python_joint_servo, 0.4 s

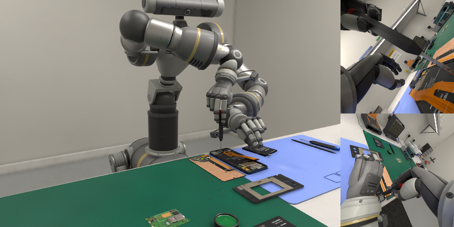R joints 123 26 -111 102 62 -100 129, 668 -135 107, 4 -11 -99, 58 -81 11, 2, tips 13 32 104, 20 47 105, 5 46 105, -8 36 47, -19 35 43. L joints 79 11 -82 76 -42 -47 83, 780 -106 56, 82 -10 -57, -48 43 -77, 19, tips 13 -24 104, 20 -55 105, 6 -55 105, -8 -34 56, -18 -32 50. Torso joints 164. Camera 1250 -619 298, -86 46 -23, 48 88 0
right.servo_j([2.149, 0.460, -1.940, 1.776, 1.075, -1.753, 2.258])
right.gripper.move(0.002)
right.move_thumb(0.013, 0.032, 0.104)
right.move_index(0.020, 0.047, 0.105)
right.move_middle(0.005, 0.046, 0.105)
right.move_ring(-0.008, 0.036, 0.047)
right.move_little(-0.019, 0.035, 0.043)
left.servo_j([1.381, 0.188, -1.435, 1.335, -0.737, -0.814, 1.455])
left.gripper.move(0.019)
left.move_thumb(0.013, -0.024, 0.104)
left.move_index(0.020, -0.055, 0.105)
left.move_middle(0.006, -0.055, 0.105)
left.move_ring(-0.008, -0.034, 0.056)
left.move_little(-0.018, -0.032, 0.050)
torso.move(0.164)

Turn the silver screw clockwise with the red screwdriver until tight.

right.servo_j([2.166, 0.342, -1.988, 1.556, 1.348, -1.837, 2.532])
right.gripper.move(0.000)
right.move_thumb(0.014, 0.042, 0.100)
right.move_index(0.019, 0.039, 0.103)
right.move_middle(0.005, 0.041, 0.102)
right.move_ring(-0.008, 0.037, 0.047)
right.move_little(-0.018, 0.035, 0.043)
left.servo_j([1.383, 0.186, -1.435, 1.333, -0.736, -0.814, 1.454])
left.move_thumb(0.013, -0.023, 0.104)
left.move_index(0.021, -0.055, 0.105)
left.move_ring(-0.008, -0.034, 0.055)
